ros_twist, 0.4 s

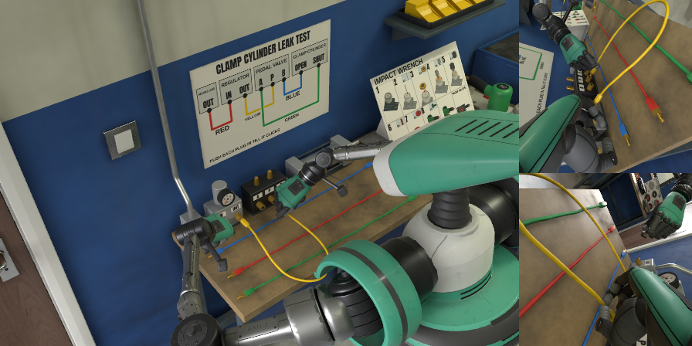R 589 -31 34, 39 6 -92, -13 99 1, 0, tips 18 38 107, 19 54 109, 7 46 62, -10 43 55, -22 42 50. L 566 223 83, 46 5 -89, -11 99 0, 7, tips 17 -31 106, 18 -64 108, 6 -43 74, -10 -40 66, -21 -39 60. Base. Camera -374 671 1139, 66 -43 -62, -58 -81 -6

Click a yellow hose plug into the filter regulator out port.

right_twist: {linear: {x: 0.020, y: -0.003, z: 0.002}, angular: {x: 0.00, y: 0.00, z: 0.00}}
right_gripper: {position: 0.000}
right_thumb: {thumb_x: 0.000, thumb_y: 0.000, thumb_z: 0.000}
right_index: {index_x: 0.000, index_y: 0.000, index_z: 0.000}
right_middle: {middle_x: 0.000, middle_y: 0.000, middle_z: 0.000}
right_ring: {ring_x: 0.000, ring_y: 0.000, ring_z: 0.000}
right_little: {little_x: 0.000, little_y: 0.000, little_z: 0.000}
left_twist: {linear: {x: 0.000, y: 0.000, z: 0.000}, angular: {x: 0.00, y: 0.00, z: 0.00}}
left_gripper: {position: 0.007}
left_thumb: {thumb_x: 0.000, thumb_y: 0.000, thumb_z: 0.000}
left_index: {index_x: 0.000, index_y: 0.000, index_z: 0.000}
left_middle: {middle_x: 0.000, middle_y: 0.000, middle_z: 0.000}
left_ring: {ring_x: 0.000, ring_y: 0.000, ring_z: 0.000}
left_little: {little_x: 0.000, little_y: 0.000, little_z: 0.000}
cmd_vel: {linear: {x: 0.000, y: 0.000}, angular: {z: 0.000}}
